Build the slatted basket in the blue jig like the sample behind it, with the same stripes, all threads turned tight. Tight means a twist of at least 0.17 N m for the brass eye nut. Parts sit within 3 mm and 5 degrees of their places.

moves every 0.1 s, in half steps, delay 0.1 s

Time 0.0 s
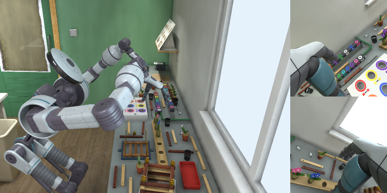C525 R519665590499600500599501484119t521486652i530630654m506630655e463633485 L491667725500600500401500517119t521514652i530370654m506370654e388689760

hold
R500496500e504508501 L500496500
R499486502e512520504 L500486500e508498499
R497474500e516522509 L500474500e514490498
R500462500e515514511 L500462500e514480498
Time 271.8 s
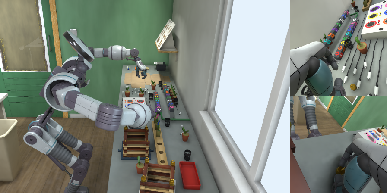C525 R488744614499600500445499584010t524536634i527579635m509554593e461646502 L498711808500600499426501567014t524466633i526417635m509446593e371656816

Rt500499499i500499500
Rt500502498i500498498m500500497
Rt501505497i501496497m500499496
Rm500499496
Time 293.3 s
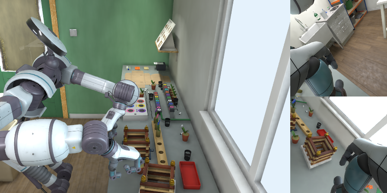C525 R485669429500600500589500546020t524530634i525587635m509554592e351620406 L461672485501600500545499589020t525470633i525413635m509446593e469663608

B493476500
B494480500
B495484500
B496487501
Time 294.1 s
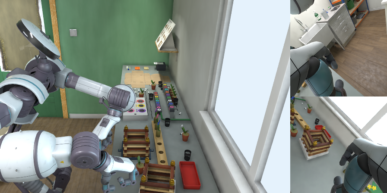C525 R481669414500600500588500547020t524530634i525587635m509554592e347620391 L457672470501600500545499589020t525470633i525413635m509446593e465663593

hold
hold
hold
hold
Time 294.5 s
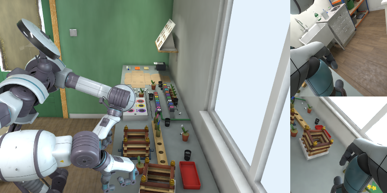C525 R481669415500600499589500547020t524530634i525587635m509554592e347620391 L457672471501600500545500589020t525470633i525413635m509446593e465663593

R499506524500488500500i500499500 L509506521500488500500t500499500i500501500e510488537
R499512556500472500500t500503499i500497499m500500499 L521510545500476500500t500497499i500503499m500500499e519472579
R500518592499456502500t500501500i500499500m500500501 L538516577500462500500t500499500i500501500m500500501e524456619
R501522614499446502500t500502499i500498499m499500500 L545522597499452502500t500497499i501503499m500500499e516470638
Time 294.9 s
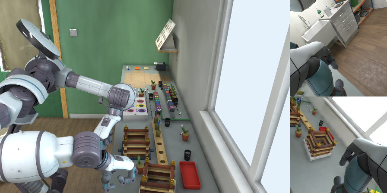C525 R480670419501600500584500555019t524530633i525586635m509554592e349621390 L459673474502600500538499593019t525469633i525414635m509446592e467660601

R500526626502440501500t499500500i500500501m500500501 L551526607499446502500t499500500i500500501m500500501
R498528625502440501500t499500500 L550526604499446502500
R497530622500440503500t500499500i500501500 L547524601500448500500
R497528622500440503500 L546524600500448500500i500499500e476528604
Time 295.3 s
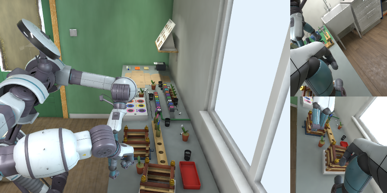C525 R480675445501600499554500584018t524531633i525585636m509554593e361628390 L469678496501600500501500600017t524468633i526415636m509446593e467658629

R498528625500438503500 L547524601502446501500e472528596
R498528625500438503500 L549526603502446501500
R500528626500440503500 L549524603500446500500
R498528625502440501500e621556541 L549526603501446498500
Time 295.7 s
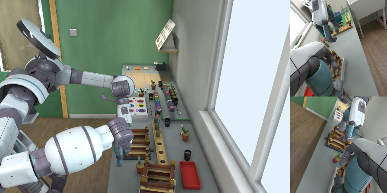C525 R479681471500600499512501599018t524531633i525585635m509554593e382640393 L479683518500600500462500592018t524468633i526415636m509446593e461663651

R498526625502440501500 L549524603503448500500
R497526622500440500500 L547524601502448501500
R497528622499440502500 L548524600501446498500e464502566
R498528625500440503500 L547526601503446500500e465500561
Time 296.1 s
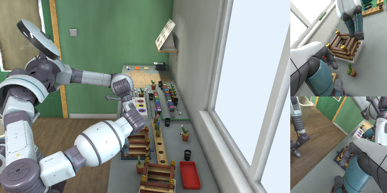C525 R478687497501600500467500594018t524531633i525585635m509554593e407653404 L489688540500600500429500570018t524468633i526414636m509446593e453666668

R498526625500440503500 L549524603503448500500e465504554
R496528624500440500500 L547526601502448501500e466508550
R497526622500440500500 L548524600501446498500e468506544
R496528621499440502500 L548528600501446498500e470506538
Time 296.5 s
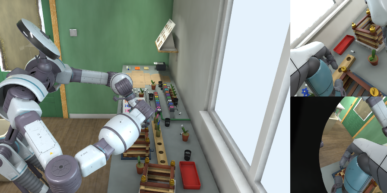C525 R477693524500600500429500571018t524531633i525585635m509554593e433663424 L499693562500600500407500537018t524468633i526414636m509446593e445667681

R497536616500444500500e590524621 L545536595503450500500
R498550605500450500500e574500602 L539550583503456500500
R498572563500468500500e541502560 L523570549503474500500
R499582522e507520520 L510580517503490500500
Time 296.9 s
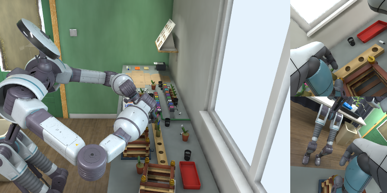C525 R476701548499600500406499535018t524531633i525585635m509554593e452667448 L508701583500600500400500501018t524468633i526414636m509446593e439670688

R498568499 L500564497
R499534494 L499532494
R500512497501500498500 L498514499
hold
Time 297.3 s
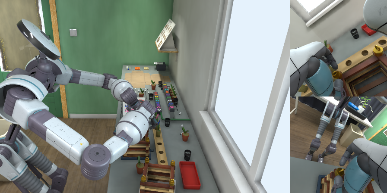C525 R476714551499600500405499530018t524531633i525585635m509554593e452671451 L509714585500600501400500496018t524468633i526414636m509446593e436675689

hold
L501500498
R501500498
hold
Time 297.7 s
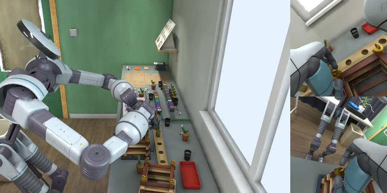C525 R476715551499600500405499530018t524531633i525585635m509554593e452671451 L509714586501600501400501496018t524468633i526414636m509446593e436676689

hold
R502498501
hold
hold
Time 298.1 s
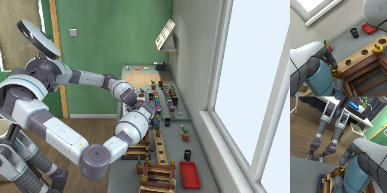C525 R476714551499600500405499530018t524531633i525585635m509554593e452671451 L509714585501600501400501496018t524468633i526414636m509446593e436676689

hold
Re502486497
Re508462493
Re513444489
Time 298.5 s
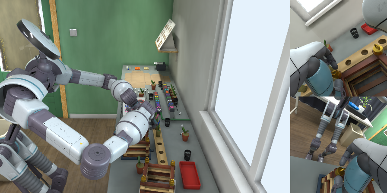C525 R476714551499600500405499530018t524531633i525585635m509554593e452670451 L509714585501600501400501496018t524468633i526414636m509446593e436676689

Re513440489
Re512440494
Re511440495
Re511440498
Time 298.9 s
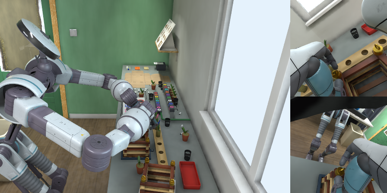C525 R476714551499600500405499530018t524531633i525585635m509554593e455658449 L509714585501600501400501496018t524468633i526414636m509446593e436675689

Re510442500
Re510438503
Re509442504
Re508442506
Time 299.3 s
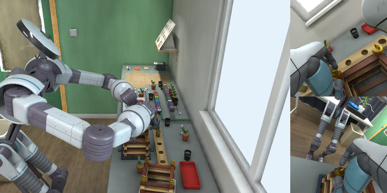C525 R476715551499600500405499530018t524531633i525585635m509554593e457645449 L509714585500600501400501496018t524468633i526414636m509446593e436675689

Re507446508
hold
hold
hold
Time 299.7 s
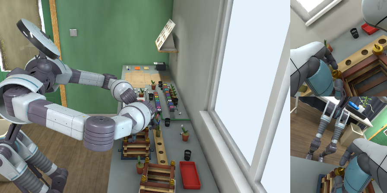C525 R476714551499600500405499530018t524531633i525585635m509554593e458635450 L509714585501600501400501496018t524468633i526414636m509446593e436675689

hold
R503500500500504500500t500502500i500498500 L502500501500504500500t500498501i500503500
R503500500500512500500t500506500i501494500 L502500504497510500500t500496501i500505500
R503500500500520500500t500509500i500495500 L502500504497518500500t500496500i500505500
R503500500500532500500t500503500i500495500e484494474 L502500501500530500500i501505500
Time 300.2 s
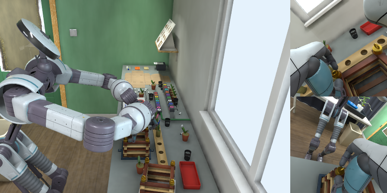C525 R476714551499600500406499534015t524533633i526583635m509554593e458635449 L509714585500600501400500500015t524467634i526417636m509446593e435675690

R501500498500562500500t500497500i500496500 L501500498500558500500t501498500i501505500
R501500498501592498500i500499500e447490424 L501500498500582500500t500502499i500501499e474466543
R502500497501602498500t501504498i501494497m500500497 L502498501498586499500t501496498i501505497m500500497
R502496497501600498500t501513495i502489494m500499496e438476425 L501496498497580500500t501490495i502511494m500501496
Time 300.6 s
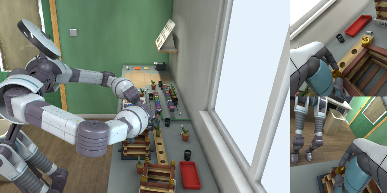C525 R477715551499600499429500571012t524534633i526578635m509554593e452634439 L509715585500600502408499539010t524465633i526422636m509446593e431671696

R501500496503590500500t502516494i503486493m500499496 L501500498497572500500t502483493i503516492m500501496
R501498498504578498500m500500496e454468451 L503500500497564500500m500500496
R501498498504568498500t502515494i503485493m500500496e466458468 L503500500499562502500t501484494i503516493m500500496
R500498497501560498500t502515494i502484493m500500496 L503500500499564502500m500500496
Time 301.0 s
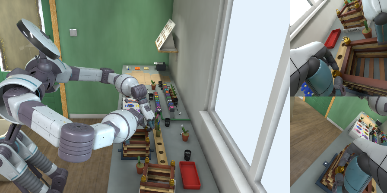C525 R477715551499600499488501599007t524538632i527576634m509554588e441628427 L510714585501600501441500580007t525462632i527424634m509446588e430666699

R500498497501556498500t502515494m500500496e479478482 L501500498499564502500t501485494m500500496
R498500499501554498500m500500496e478516479 L501502498499568502500t501486494i502515493m500500496
R500500497500556500500e481536479 L501502498502574501500t501487494i502513493m500500496
R500500497500558500500t502513495i503486494m500500497 L501502498502580501500t501489495i502512494m500500497
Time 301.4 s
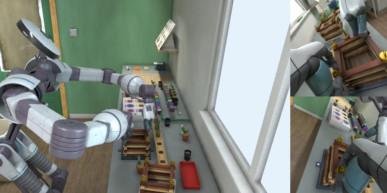C525 R477715550499600500530500595006t524538633i526576635m509554583e436624423 L510714585501600500485500599007t525462633i527424635m509446583e435666694

R500500497498562499500t502512495i503487494m500501497 L501502498502584501500t500490496i502511495m500499497
R501500498500566497500t502511495i502488494 L501502498502586501500e555494429
R500502497500574497500t502510496m500502498 L500502497502586501500t500491496i502510495m500498499
R498500499498580499500t502509496i501490495 L500502497503586502500m500499499
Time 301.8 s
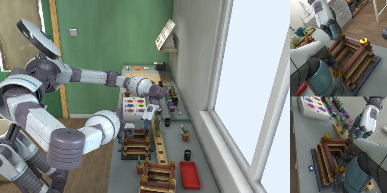C525 R477715550499600500569501572007t524538633i527576635m509555579e435632421 L509714584501600500544500590007t525462633i526424635m509445579e444667682

R500500500498588499500e549532551 L498500499504588501500e552480419
R500500500498598499500 L498500499503592500500t500491497e550462425
R497500500498592499500 L498500499503584500500e546438437
R499500502497574498500 L498500499504566501500t500490496e540424452
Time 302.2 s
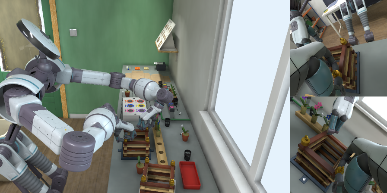C525 R477715549499600501599501516008t524537633i527576635m509556578e444640430 L509714584501600499589499545008t525463632i527424635m509444578e455663667

R499498502496548499500 L500500500504544501500e526440467
R499500502497522500500
R502500501497506500500
hold
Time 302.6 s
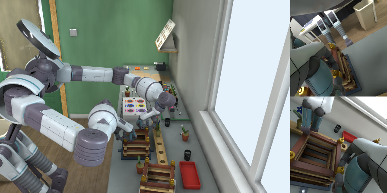C525 R476715549500600501598500478008t524537633i527576635m509556578e451644440 L509714584501600500599499513008t525462632i527424635m509444578e460652661

R502498501
R502498501499496502500t501505498i501495498 Lt500495498i501506498
R502498501499492502500t500499500i500499500 L500500500500494500500t501500500i500501500
R502500501500468500500i500501500 L501500498500468500500t500501500i500499500
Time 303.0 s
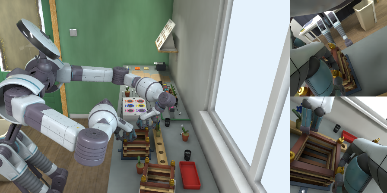C525 R476715549500600500598500479008t524537633i527576635m509556578e452644440 L509714584500600500599499513008t525463632i527424635m509444578e460652660

R503500502500428500500e450472433 L503502500500430500500e474512553
R503500500500404500500t500499500i500501500 L503500502500406500500t500501500i500499500
R503498500500400500500i500501500e431464422 L502498504500400500500t500502500i500499500e452510589
R501500498502406501500t499497500i499503500 L503500502497402500500t500504500i499497499
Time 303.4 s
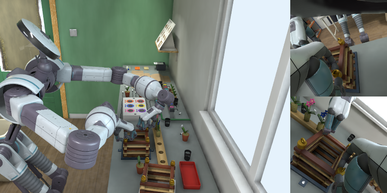C525 R477715550500600499597501523011t525535633i526577635m509556578e444639430 L509714584501600501584499554010t525464633i527422635m509444578e456654670

R503498500502416501500e458464459 L503500502496406499500e445498589
R503500500503424502500 L502500504497408500500t500501500i500497500m500501502
R502498501503432502500t501501500i500502500m500499504 L502498504498414499500t500499500m500501507
R502500501502440501500m500498509e504448505 L499500502497420498500i500499501m500502509
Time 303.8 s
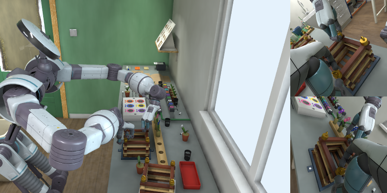C525 R477715550500600499565501576015t524532633i526580635m509556578e435632421 L510714585500600502529498596015t525468633i526419634m509445579e445654687

R502500501502442501500t500502500i500502500m500498509 L499498502497426498500m500501509
R504498501502444501500m500499509 L499498504497434498500m500500507
R504500501502446501500m500500506 L499500502498438499500m500499505e474478533
R502502501499444502500e515540511 L500500500498440499500
